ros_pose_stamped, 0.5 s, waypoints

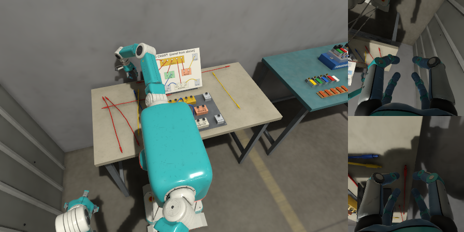R 145 -795 86, -25 -3 -97, -61 -77 18, 41, tips 0 -27 123, 27 0 123, 0 27 123, -27 0 123. L 382 173 314, 21 -47 -86, 38 85 -37, 40, tips 0 27 123, 26 0 123, 0 -27 123, -27 0 123. Base. Camera 100 419 1075, -14 -60 -79, -98 22 1
right_pose: {position: {x: 0.1454, y: -0.7952, z: 0.0863}, orientation: {x: 0.934, y: -0.332, z: -0.115, w: 0.055}}
right_gripper: {position: 0.0406}
right_thumb: {thumb_x: 0.0000, thumb_y: -0.0271, thumb_z: 0.1232}
right_index: {index_x: 0.0269, index_y: 0.0000, index_z: 0.1229}
right_middle: {middle_x: 0.0000, middle_y: 0.0269, middle_z: 0.1234}
right_ring: {ring_x: -0.0266, ring_y: 0.0000, ring_z: 0.1232}
left_pose: {position: {x: 0.3819, y: 0.1731, z: 0.3138}, orientation: {x: 0.165, y: 0.949, z: -0.221, w: 0.152}}
left_gripper: {position: 0.0401}
left_thumb: {thumb_x: 0.0000, thumb_y: 0.0266, thumb_z: 0.1234}
left_index: {index_x: 0.0263, index_y: 0.0000, index_z: 0.1230}
left_middle: {middle_x: 0.0000, middle_y: -0.0268, middle_z: 0.1231}
left_ring: {ring_x: -0.0266, ring_y: 0.0000, ring_z: 0.1229}
base: {forward: 0.0000, left: 0.0000, turn_left: 0.000}

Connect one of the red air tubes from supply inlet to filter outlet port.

right_pose: {position: {x: 0.1111, y: -0.7954, z: 0.0413}, orientation: {x: 0.935, y: -0.330, z: -0.114, w: 0.054}}
right_gripper: {position: 0.0120}
right_thumb: {thumb_x: 0.0000, thumb_y: -0.0119, thumb_z: 0.1177}
right_index: {index_x: 0.0079, index_y: 0.0000, index_z: 0.1152}
right_middle: {middle_x: 0.0000, middle_y: 0.0070, middle_z: 0.1152}
right_ring: {ring_x: -0.0072, ring_y: 0.0000, ring_z: 0.1155}
left_pose: {position: {x: 0.3820, y: 0.1731, z: 0.3132}, orientation: {x: 0.168, y: 0.949, z: -0.220, w: 0.149}}
left_gripper: {position: 0.0399}
left_thumb: {thumb_x: 0.0000, thumb_y: 0.0269, thumb_z: 0.1235}
left_index: {index_x: 0.0259, index_y: 0.0000, index_z: 0.1229}
left_middle: {middle_x: 0.0000, middle_y: -0.0273, middle_z: 0.1232}
left_ring: {ring_x: -0.0267, ring_y: 0.0000, ring_z: 0.1229}
base: {forward: 0.0001, left: 0.0000, turn_left: -0.001}
